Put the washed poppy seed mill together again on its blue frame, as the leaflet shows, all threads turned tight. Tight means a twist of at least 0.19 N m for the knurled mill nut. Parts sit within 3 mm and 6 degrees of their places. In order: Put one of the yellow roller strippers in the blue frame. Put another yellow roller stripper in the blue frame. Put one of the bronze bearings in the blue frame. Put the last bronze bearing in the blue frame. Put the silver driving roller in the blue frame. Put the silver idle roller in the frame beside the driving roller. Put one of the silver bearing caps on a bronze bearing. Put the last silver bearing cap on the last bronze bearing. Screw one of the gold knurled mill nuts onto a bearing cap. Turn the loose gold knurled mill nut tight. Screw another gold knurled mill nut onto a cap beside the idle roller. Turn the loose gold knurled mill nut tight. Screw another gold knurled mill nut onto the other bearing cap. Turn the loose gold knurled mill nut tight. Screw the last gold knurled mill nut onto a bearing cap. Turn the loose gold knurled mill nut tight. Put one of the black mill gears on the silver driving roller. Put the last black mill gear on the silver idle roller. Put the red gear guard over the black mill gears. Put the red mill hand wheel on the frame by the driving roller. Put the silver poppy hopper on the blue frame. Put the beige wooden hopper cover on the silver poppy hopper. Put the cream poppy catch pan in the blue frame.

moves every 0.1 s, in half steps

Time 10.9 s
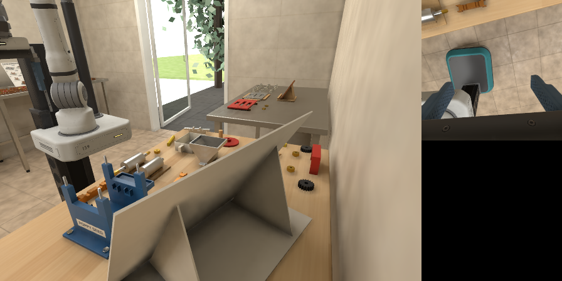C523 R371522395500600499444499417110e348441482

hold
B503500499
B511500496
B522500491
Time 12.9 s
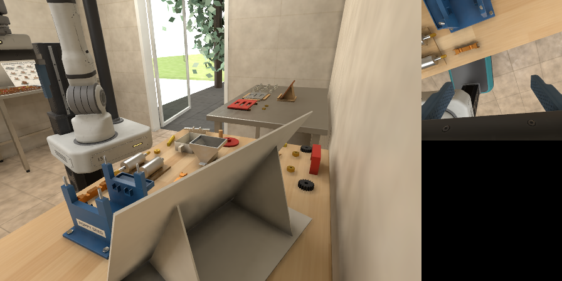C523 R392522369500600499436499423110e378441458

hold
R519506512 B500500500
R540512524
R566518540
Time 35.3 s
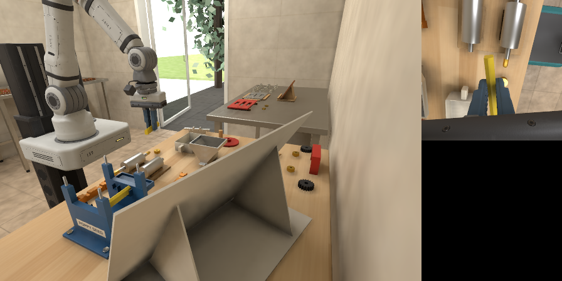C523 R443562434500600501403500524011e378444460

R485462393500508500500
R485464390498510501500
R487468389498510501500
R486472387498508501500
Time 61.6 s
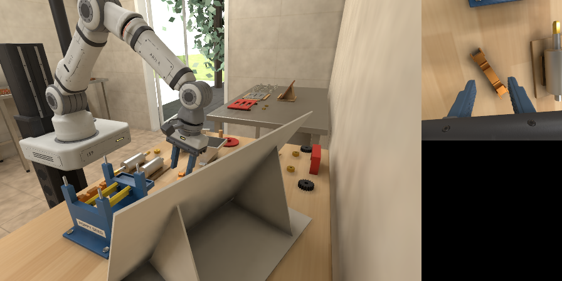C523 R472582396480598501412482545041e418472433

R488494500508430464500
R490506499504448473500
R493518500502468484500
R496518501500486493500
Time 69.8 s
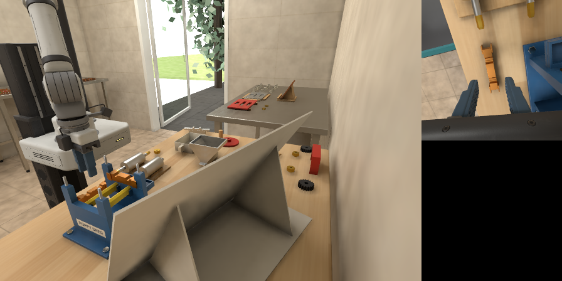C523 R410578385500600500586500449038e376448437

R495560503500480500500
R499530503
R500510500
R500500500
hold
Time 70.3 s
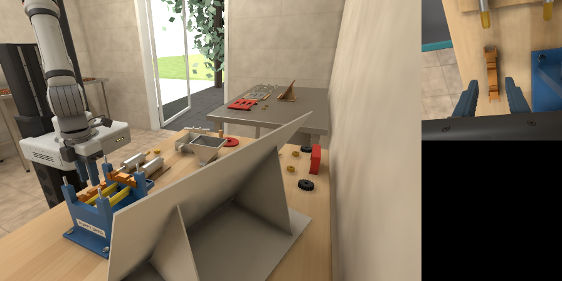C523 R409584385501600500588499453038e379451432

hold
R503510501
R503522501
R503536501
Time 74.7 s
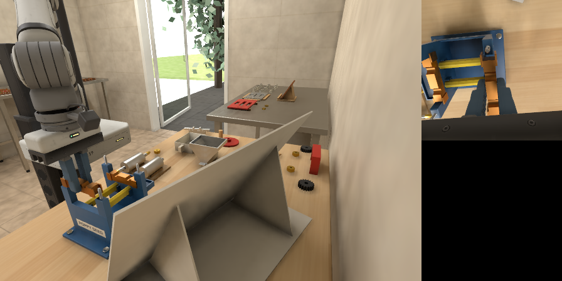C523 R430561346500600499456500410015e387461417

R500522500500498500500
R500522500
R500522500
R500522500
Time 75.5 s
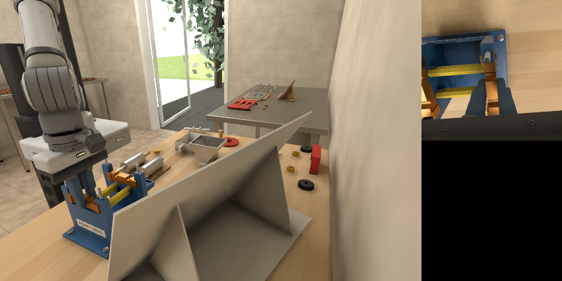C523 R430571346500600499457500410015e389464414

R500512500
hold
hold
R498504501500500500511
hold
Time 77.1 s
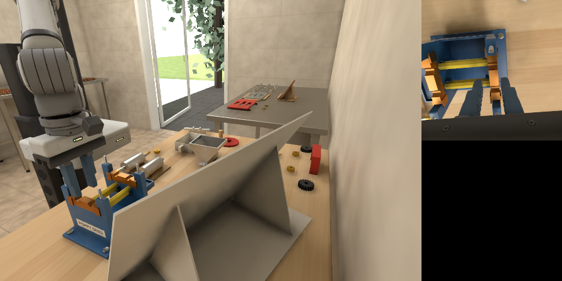C523 R430561348500600499457499410028e387461419

R494432583500500500540
R492446605501500502540
R494464614501500502540
R493482617503500501540
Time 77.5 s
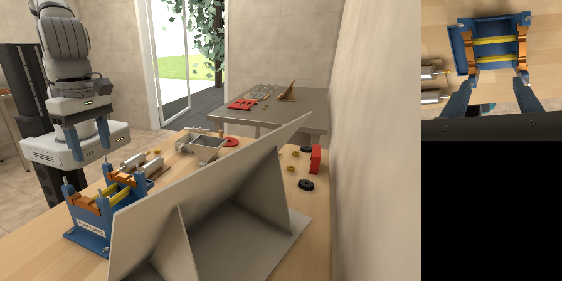C523 R429550367500600499457499410064e381451434

R492492620502500499538
R491502621
R492512620
R494524619501502502500
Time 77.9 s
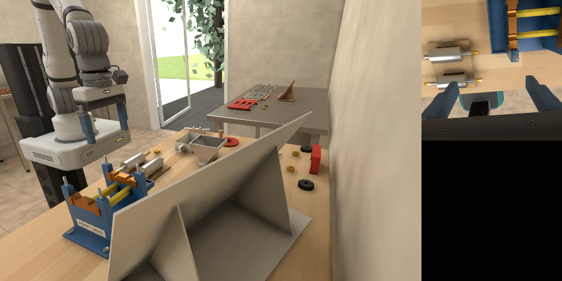C523 R428550391501600499457499410100e374445449

R494534614
R493550610
R493564598
R493580581
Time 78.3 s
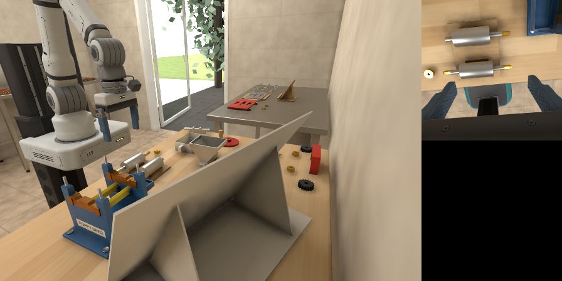C523 R428559413500600499456499410102e371443457

R496588560
R498580533
R499560513
R499532503
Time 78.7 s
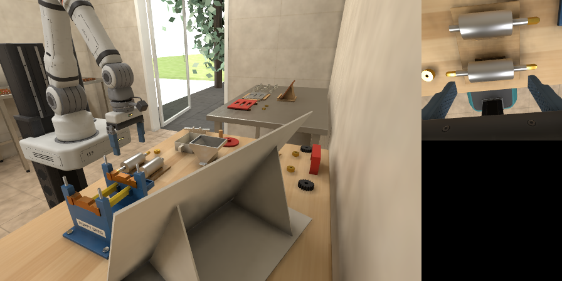C523 R428575421500600500456499410102e379445454

hold
R500500500
hold
hold
R502510499
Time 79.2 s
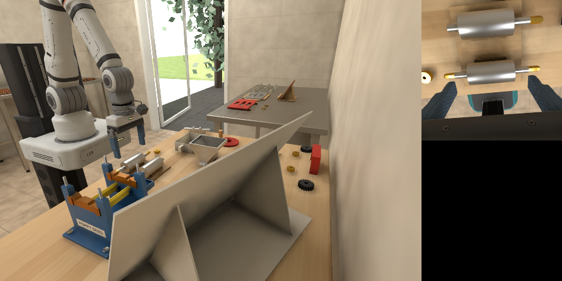C523 R428577421500600500456500410102e380445453

R503522501
R503534501
R502538499
R500534500
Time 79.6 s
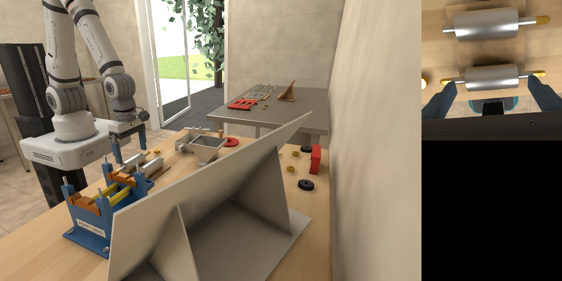C523 R428583421500600500456500410102e385447450

R498524501
R498512501
hold
hold
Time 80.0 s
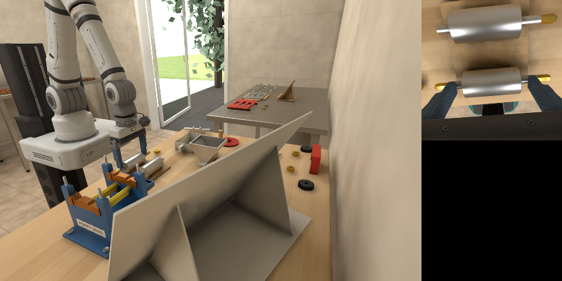C523 R428586421500600500456500410102e387449448

R500498500500500500460
R500498500500500500460
R500500500500500500460
R500500500500500500460
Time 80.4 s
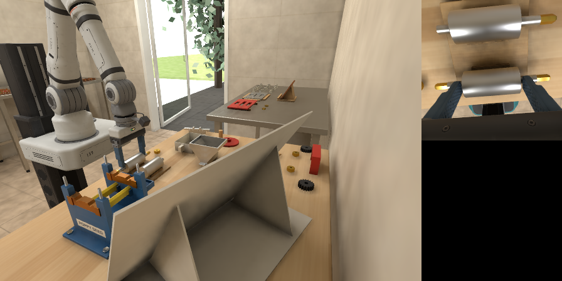C523 R428586421500600500456500410082e387449448

R500500500500500500460
R500500500500500500460
R500500500500500500490
R500500500500500500490
R500500500500500500490
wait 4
R500482500
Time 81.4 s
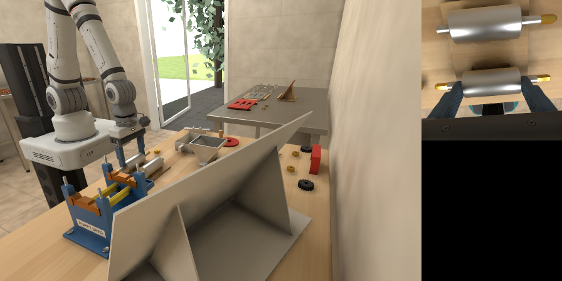C523 R428586421500600500456500410080e387449448

R502464499
R502440492
R501418483
R503406465
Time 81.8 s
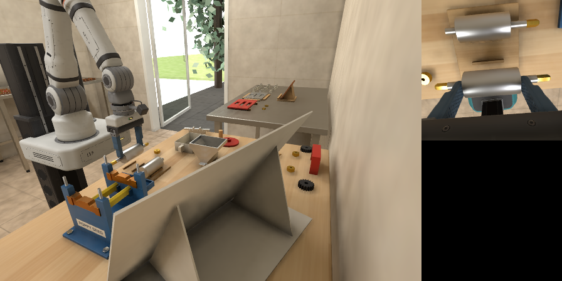C523 R428574419500600500456500410080e380445452

R507404448
R507410431
R508418421
R506424415499500498500
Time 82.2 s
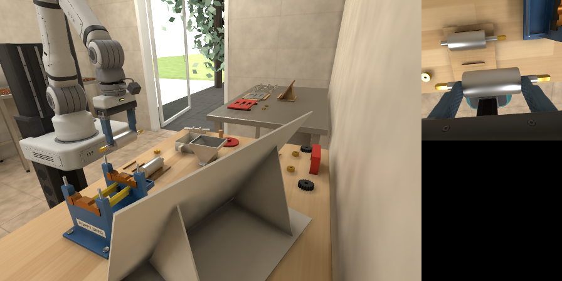C523 R429557405500600500456500410080e373443454

R507430409
R507438405
R508446399
R509456396
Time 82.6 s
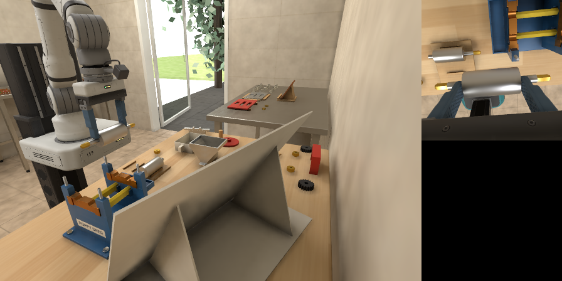C523 R430545386500600500456500410080e374445449

R508466395
R508490395
R506512400
R506546422
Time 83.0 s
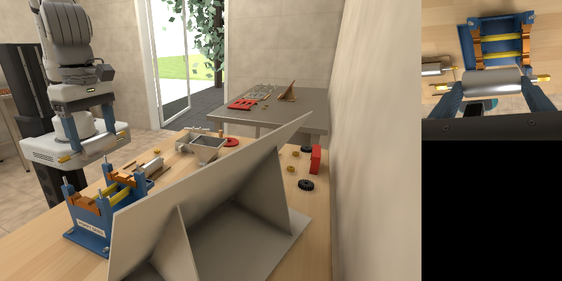C523 R431545365500600500456500410080e380450436

R502568448
R500568478
R500550493
R499524503
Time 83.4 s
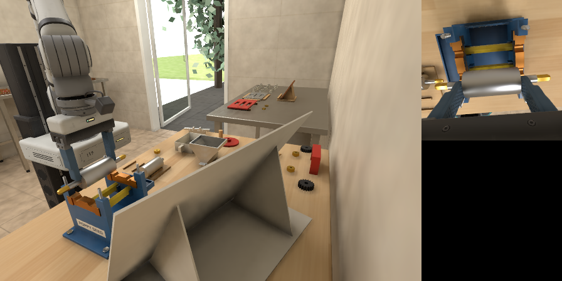C523 R431559360500600500456500410080e384455427

hold
R499494503
hold
hold
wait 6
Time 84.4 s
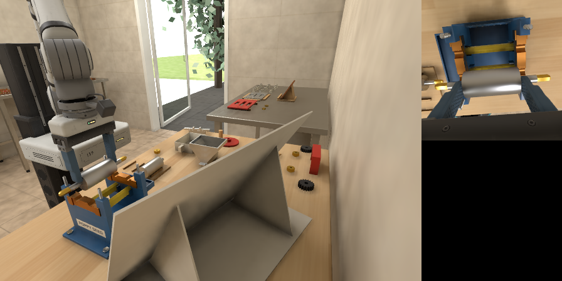C523 R431559360500600500456500410080e385455427

R498508501
R498520501
R498524501
R498518501
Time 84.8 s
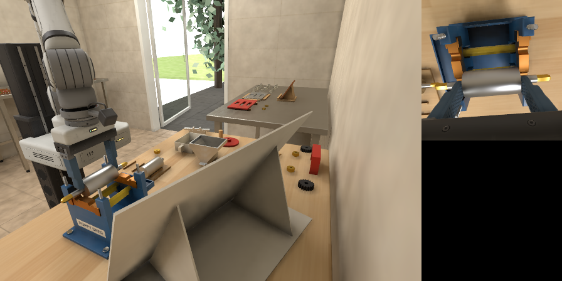C523 R431564360500600500456500410080e386456425

R498514501
R498512501
R500506500
hold
hold
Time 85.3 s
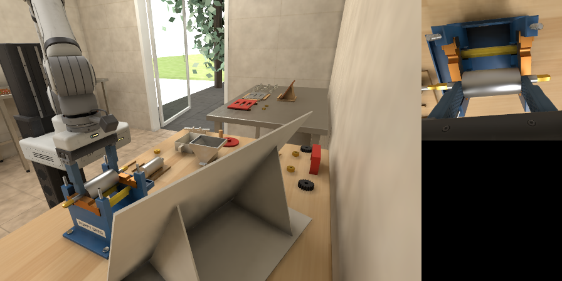C523 R431566360500600499456500410080e387457424

hold
R498502501500500500510
hold
hold
hold
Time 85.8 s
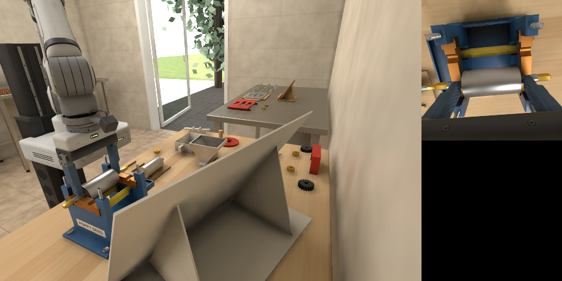C523 R431567360500600499456500410090e387457424

hold
hold
R500480500
R502458503
R504432514
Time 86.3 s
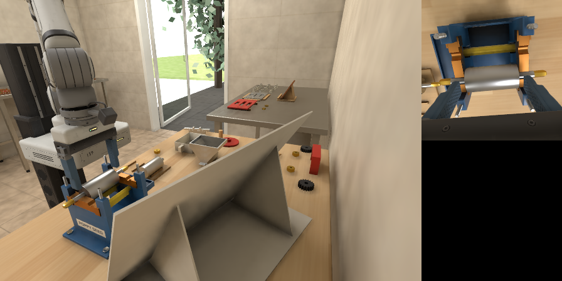C523 R431561361500600499456500410090e386456425

R506422532500500500512
R514432562
R521456591
R529484610
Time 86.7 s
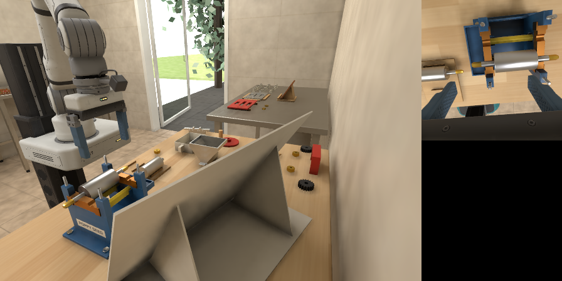C523 R435550375500600499456499410102e382450436

R530504615
R527524611
R526536609
R525550603
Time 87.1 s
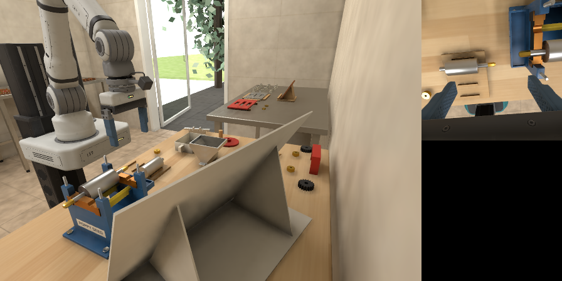C523 R441555397500600499456499410102e381447447

R525562596
R519578581
R514586562
R507578536
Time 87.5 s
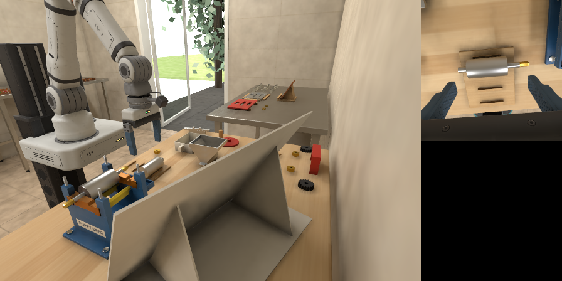C523 R445571412500600499456499410102e387448449

R503558515
R499530503
R500512500
hold
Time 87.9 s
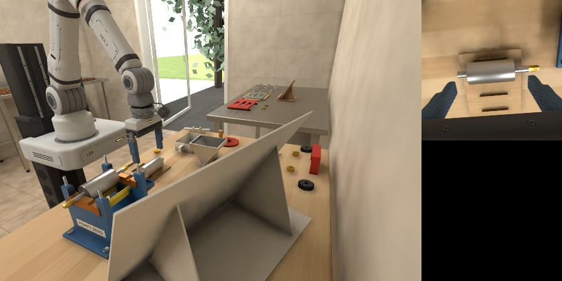C523 R445577413500600499456500410102e391451447

hold
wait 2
R503510501
R503522501501500502500
R503534501
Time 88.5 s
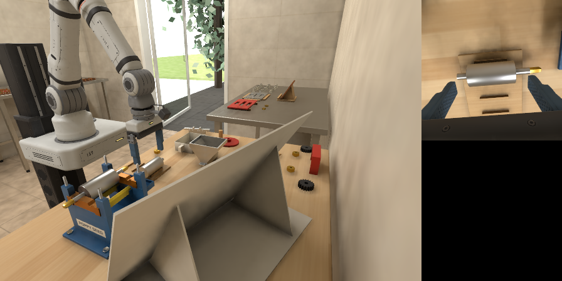C523 R446579413500600500456500410102e393451446

R503538501
R501532502
R500524500
hold
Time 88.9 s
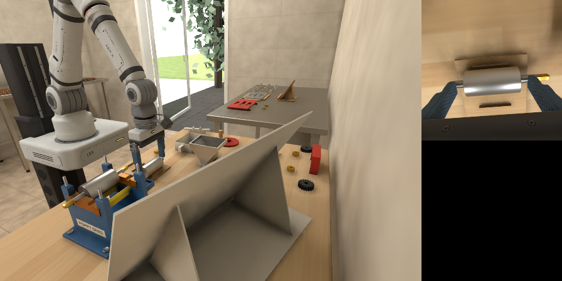C523 R446585413500600500456500410102e398454443

hold
hold
R500500500500500500460
R500500500500500500460
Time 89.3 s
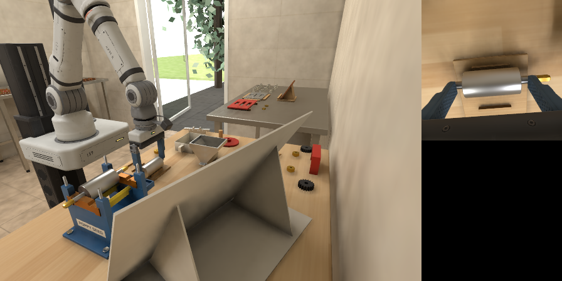C523 R446586413500600500456500410097e398454443

R500500500500500500460
R498498501500500500460
R498500501500500500460
R500500500500500500490
R500500500500500500490
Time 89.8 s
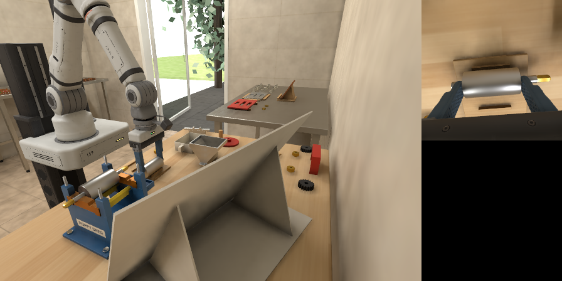C523 R446586413500600500456500410080e398454443

R500500500500500500490
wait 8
R500482500
R501464497500502500500
R501438487499518498500
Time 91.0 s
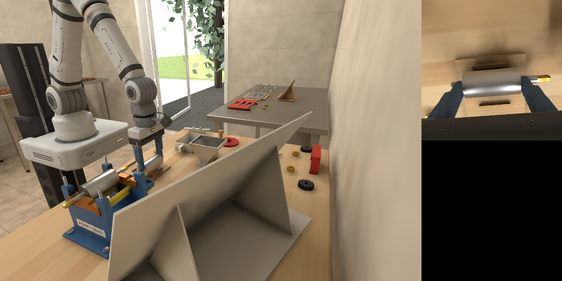C523 R446582412500600500455500411080e396453444

R499422477500540500500
R498420463500566500500
R498430456500584500500
R496440450499592498500
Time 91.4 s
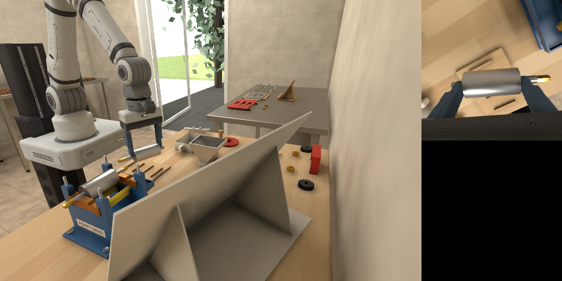C523 R445568405500600500418500442080e389450446

R495444448498594501500
R495446446498594501500
R497448445500596500500
R496450443499596498500
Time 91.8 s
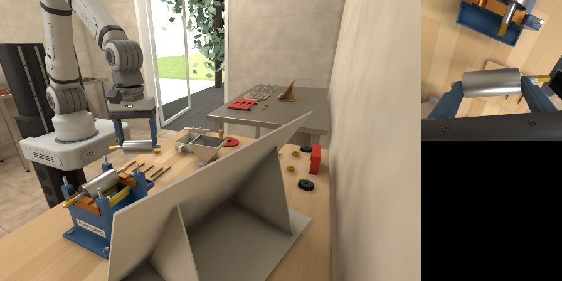C523 R444558394500600501400500506080e385449444

R495450441499594498500
R494454439498594501500
R494458437500594500500
R494462437500594500500
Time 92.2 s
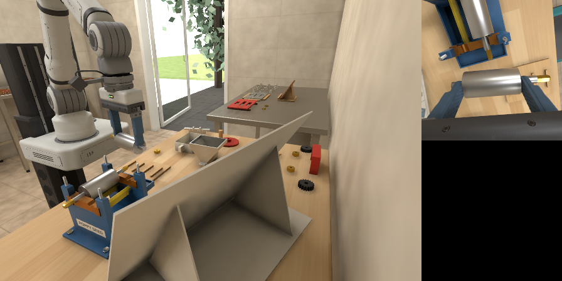C523 R443550381500600500425500566080e384450441

R493464435500594500500
R494468432498596501500
R494476430498596501500
R494490430498594501500
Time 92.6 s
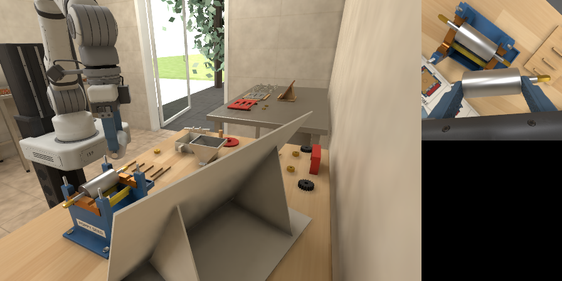C523 R441545368500600500482500598080e385452434

R494504432499592498500
R493530442499588498500
R495552456500580500500
R496558476500550500500
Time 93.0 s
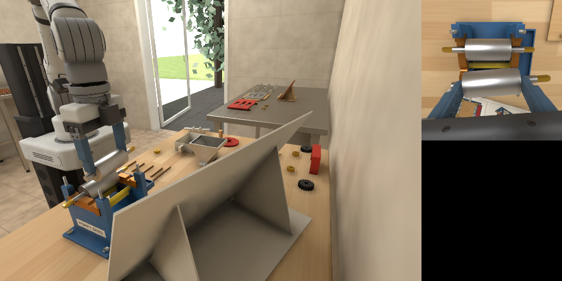C523 R440553356500600500540500592080e388457425

R498546489498522501500
R497522499
R499504503
hold
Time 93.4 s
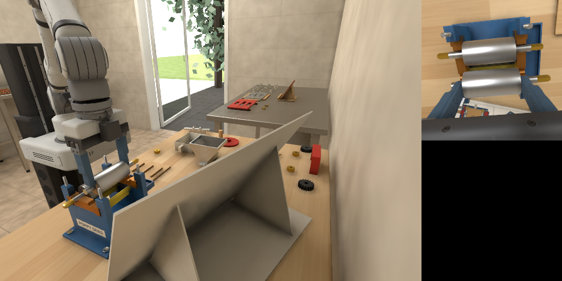C523 R440559356500600499544501590080e390460423

hold
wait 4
R497492502
hold
hold
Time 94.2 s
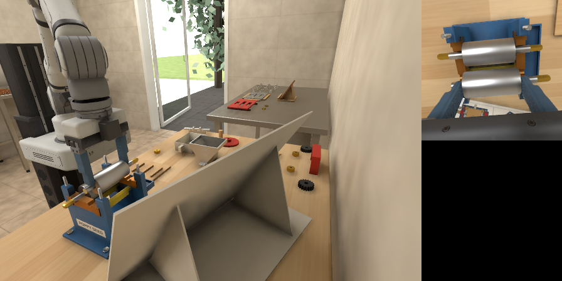C523 R440558356500600499544501590080e390459423

hold
hold
R500506500
R500516500501500497500
R498522501
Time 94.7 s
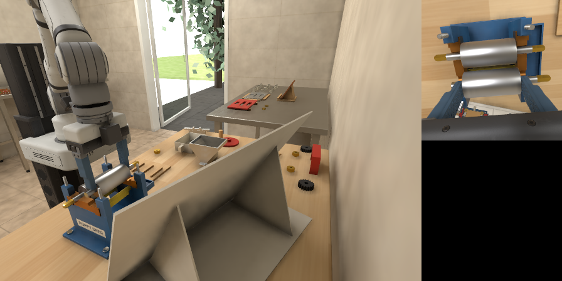C523 R440561356501600500544500590080e390460422

R498514501
R499510503
R501510502
R500512500
